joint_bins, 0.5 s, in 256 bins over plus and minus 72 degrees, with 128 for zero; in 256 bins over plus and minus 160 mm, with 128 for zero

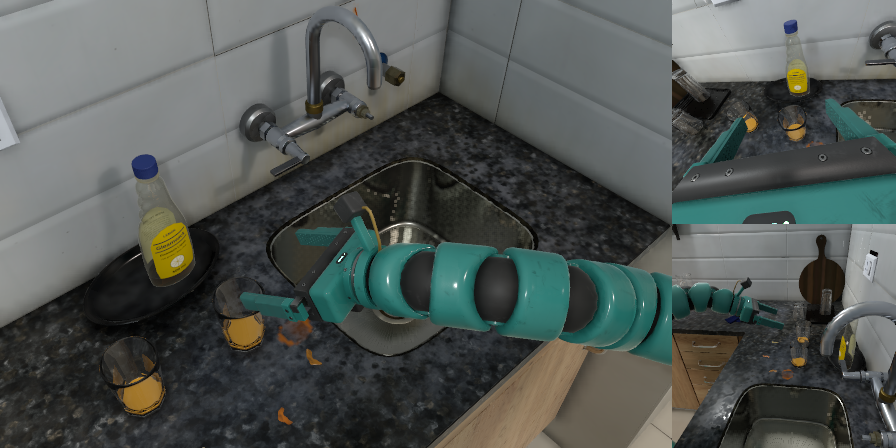R joints 0 6 28 28 19 -23 -138, 741 -406 213, 81 -40 -42, -44 -90 0, 110. Torso joints 771. Camera 638 101 806, 5 -70 -71, -100 -7 0

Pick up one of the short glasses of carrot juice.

128 128 128 128 127 128 128 255 95
